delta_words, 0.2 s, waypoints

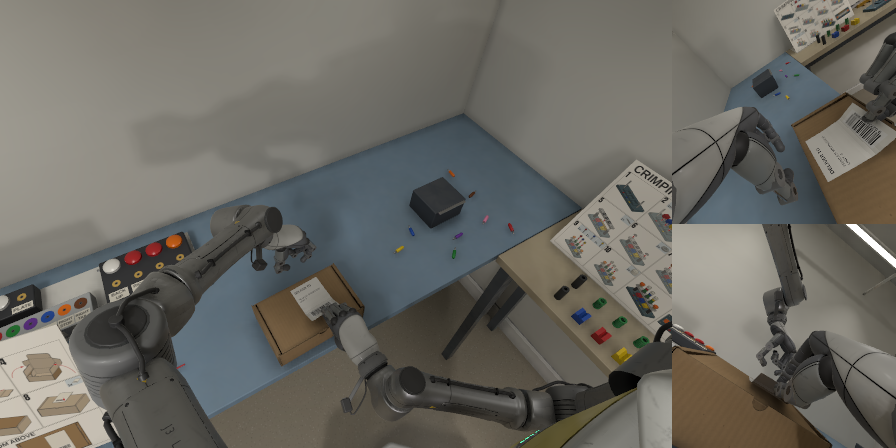R -8 825 379, -45 54 71, -29 -84 46, 0, tips 18 45 134, 18 57 135, 7 48 68, -11 46 60. L -87 814 504, 4 100 -6, -83 0 -56, 16, tips 16 -28 122, 18 -73 124, 7 -47 80, -11 -43 71. Base. Camera 927, 1 79 61, 100 -2 0

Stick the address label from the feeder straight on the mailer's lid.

R right 0 open 1t503509497i501491497m500500500r500499501 L right 0 open 1t500499500i499500500m500499500r501500500 B500500500
